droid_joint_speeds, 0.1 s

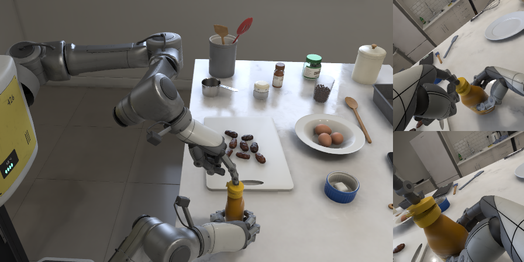R joints 28 33 -28 115 32 -50 87, 685 -80 990, 18 86 -47, 98 -20 0, 38, tips 14 21 134, 24 75 135, 6 77 135, -11 76 132. L joints 88 31 -69 114 57 -99 96, 609 -58 1096, 1 0 -100, -100 0 -1, 0, tips 27 -85 102, 31 -119 131, 6 -43 71, -11 -41 64. Torso joints 716. Camera 610 -676 1683, -3 80 -59, 100 5 1

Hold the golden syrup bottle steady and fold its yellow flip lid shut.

[0.00, 0.00, 0.00, 0.00, 0.00, 0.00, 0.00, 0.78, 0.000, 0.000, 0.000, 0.000, 0.000, 0.000, 0.000, 0.000, 0.000, 0.000, 0.000, 0.000, -0.02, -0.02, -0.02, -0.01, -0.03, 0.01, 0.01, 1.00, 0.000, 0.000, 0.000, 0.000, 0.000, 0.000, 0.000, 0.000, 0.000, 0.000, 0.000, 0.000, 0.001]
